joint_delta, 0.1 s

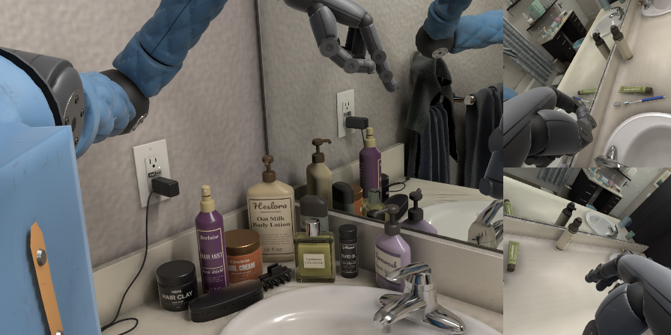R joints 113 4 -81 98 -104 99 -88, 427 69 436, 0 0 -100, 100 0 0, 96, tips 17 -13 122, 29 106 124, 6 107 125, -18 107 121. L joints -14 78 58 119 86 -99 19, 346 489 429, 0 0 -100, -100 0 0, 0, tips 36 -77 96, 29 -107 123, 6 -41 65, -13 -38 60. Torso joints 497. Camera 245 -211 531, -3 96 -28, 100 1 -8

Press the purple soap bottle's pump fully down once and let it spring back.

R500500500499500500500500 L492498489457472500485500t499500499i501496497m500500500r500500500
